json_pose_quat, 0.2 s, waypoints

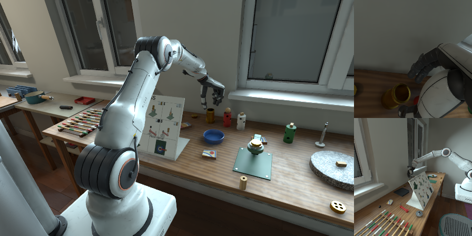R 860 -11 926, -1 -1 -100, 87 -50 0, 66, tips 21 23 177, 34 110 178, 9 110 178, -14 57 94, -31 55 84. Base. Camera -170 -321 1397, 78 42 -46, 44 -90 -7
{"arm": {"position": [0.860, -0.011, 0.926], "rotation": [0.001, 0.866, 0.501, -0.004], "gripper": 0.066, "thumb": [0.021, 0.023, 0.177], "index": [0.034, 0.110, 0.178], "middle": [0.009, 0.110, 0.178], "ring": [-0.014, 0.057, 0.094], "little": [-0.031, 0.055, 0.084]}, "base": [0.000, 0.000, 0.000]}

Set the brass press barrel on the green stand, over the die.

{"arm": {"position": [0.865, -0.008, 0.908], "rotation": [-0.003, 0.866, 0.501, -0.002], "thumb": [0.021, 0.024, 0.177], "little": [-0.030, 0.055, 0.084]}}
